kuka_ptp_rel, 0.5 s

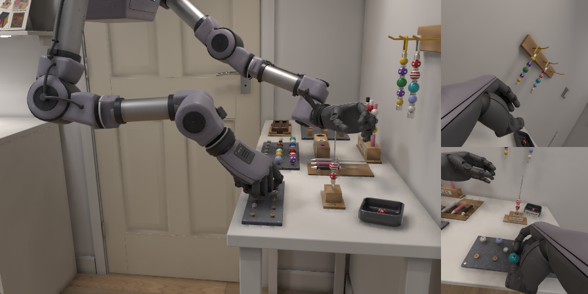R joints -16 18 109 27 -53 26, 411 -294 18, 5 43 -90, 97 -24 -7, 11, tips 15 28 109, 23 65 110, 5 44 74, -11 40 66, -27 38 59. L joints 42 -17 27 100 -43 -51, 619 -186 142, 0 -98 -19, -95 6 -29, 21, tips 15 -29 125, 22 -65 126, 5 -65 125, -12 -65 122, -32 -65 109. Torso joints 620. Base. Camera 481 -1140 338, -17 95 -25, 99 17 -2

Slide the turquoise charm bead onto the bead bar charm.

R: PTP_REL {A1 0.09, A2 0.03, A3 -0.17, A4 0.08, A5 0.07, A6 -0.07}
R: GRIP(2.0)
R: SET_thumb({thumb_x 0.0, thumb_y 7.2, thumb_z 0.0})
R: SET_index({index_x -0.7, index_y -7.2, index_z 0.1})
L: GRIP(20.4)
